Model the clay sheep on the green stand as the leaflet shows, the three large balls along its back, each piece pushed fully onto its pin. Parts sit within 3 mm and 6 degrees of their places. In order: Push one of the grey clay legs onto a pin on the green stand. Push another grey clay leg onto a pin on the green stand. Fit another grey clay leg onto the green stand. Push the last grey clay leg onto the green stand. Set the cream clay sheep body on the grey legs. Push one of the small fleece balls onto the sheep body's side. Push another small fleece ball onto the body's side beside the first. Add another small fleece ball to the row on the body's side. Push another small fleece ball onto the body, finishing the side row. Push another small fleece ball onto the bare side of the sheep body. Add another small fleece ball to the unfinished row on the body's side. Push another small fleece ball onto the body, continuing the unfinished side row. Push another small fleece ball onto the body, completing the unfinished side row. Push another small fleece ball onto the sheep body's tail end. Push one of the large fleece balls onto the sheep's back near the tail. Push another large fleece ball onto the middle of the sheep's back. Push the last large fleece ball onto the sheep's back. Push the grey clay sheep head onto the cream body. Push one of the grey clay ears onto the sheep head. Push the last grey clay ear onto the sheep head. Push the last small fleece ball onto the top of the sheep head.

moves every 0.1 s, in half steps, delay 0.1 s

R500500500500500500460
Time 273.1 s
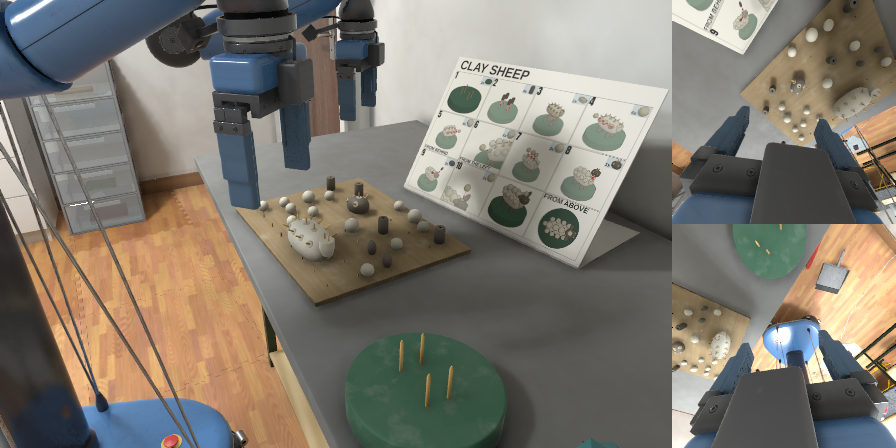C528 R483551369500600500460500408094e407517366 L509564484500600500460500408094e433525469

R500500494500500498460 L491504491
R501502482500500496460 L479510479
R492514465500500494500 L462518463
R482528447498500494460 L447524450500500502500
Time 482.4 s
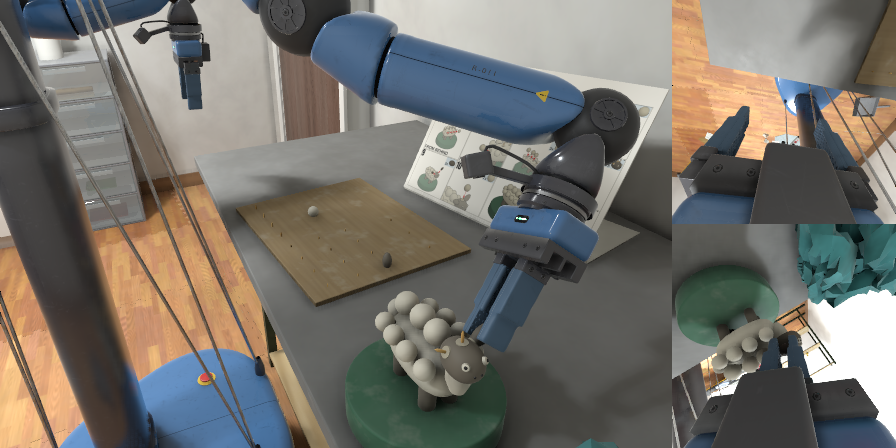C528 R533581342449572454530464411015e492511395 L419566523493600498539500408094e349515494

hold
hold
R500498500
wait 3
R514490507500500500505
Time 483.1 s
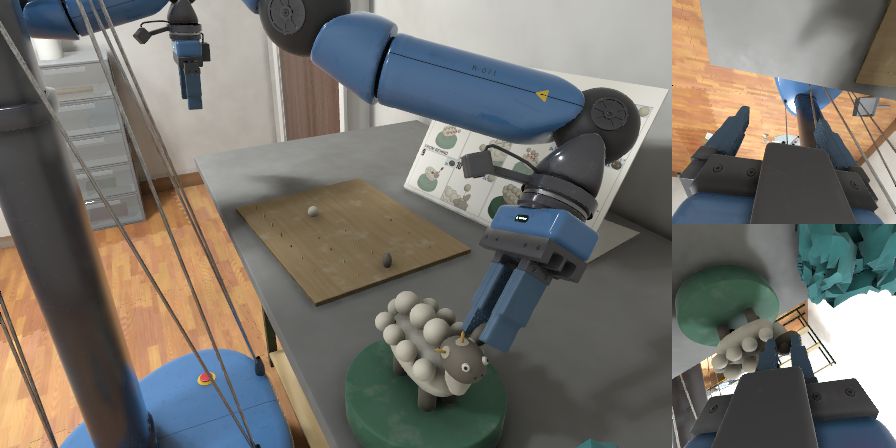C528 R533581342449573454530465411022e492511395 L419566523493600498539500408094e349515494

R528482521
R534480542503500495500
R528486562508500491500
R506500583511500485500
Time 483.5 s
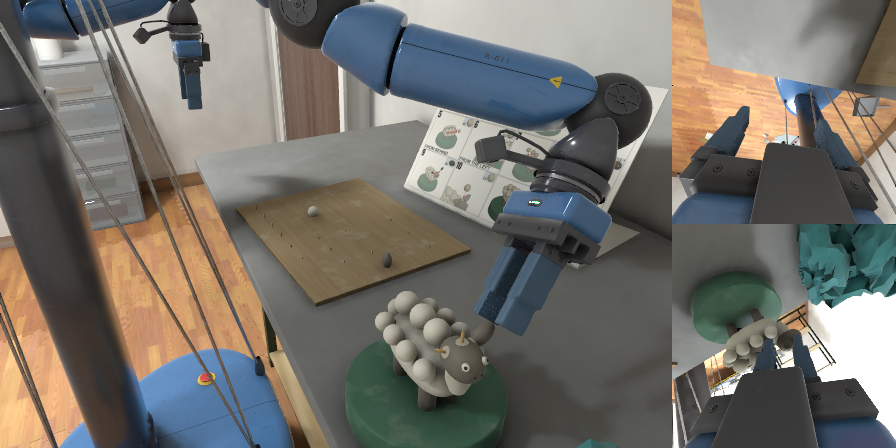C528 R539578348451575455529465411027e494510398 L419566523493600498539500408094e349515494

R484516596516502482500
R468524599519502479500
R465528599521502478500
R465530599519502479500
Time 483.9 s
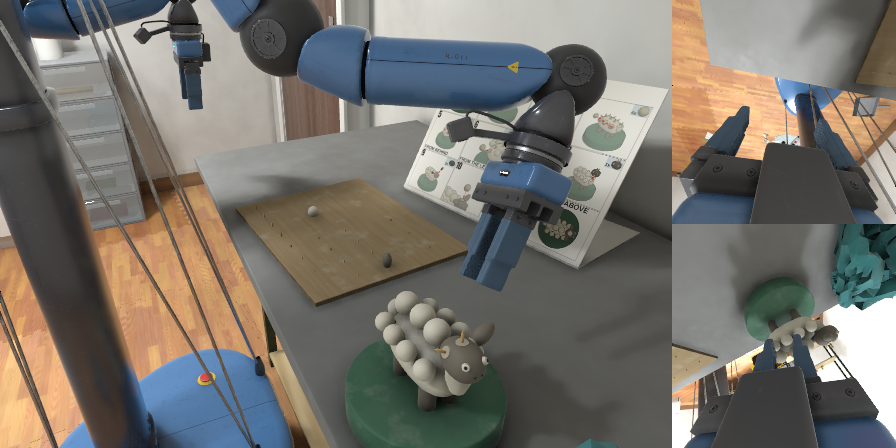C528 R535581369463586465524473407027e477522407 L419566523493600498539500408094e349515494

R466530598519502479500
R466530598519502479500
R468528599519504479500
R466528600521504478500
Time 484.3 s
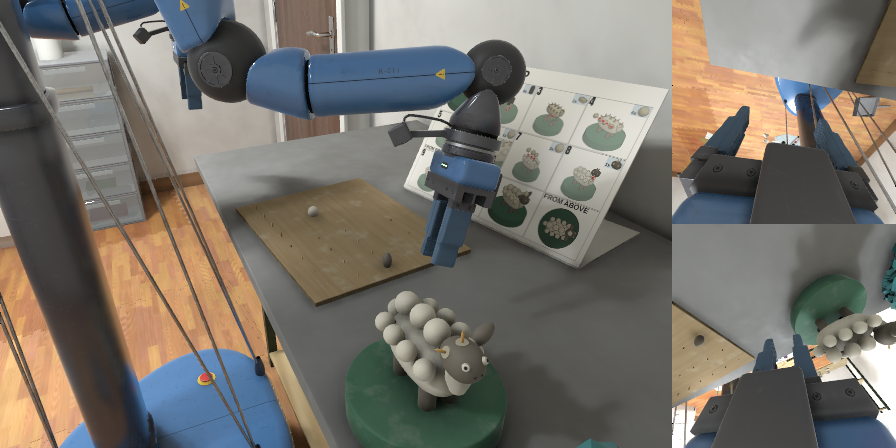C528 R528587391477595478519482403027e460528412 L419566523493600498539500408094e349515494

R465528599521502478500
R467528592519502479500
R470530587518502480500
R477530573516502484500
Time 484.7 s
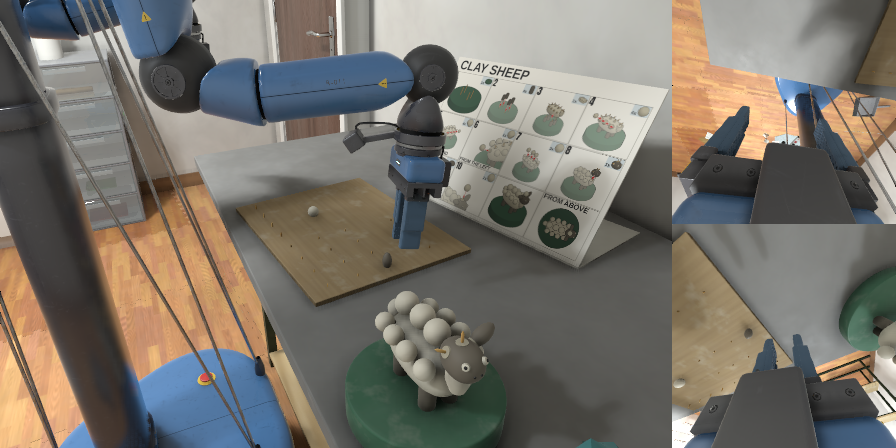C528 R521593412493599492516493401027e444531414 L419566523493600498539500408094e349515494

R483532555513500487500
R490534532509500492500
R494532515
R498518504
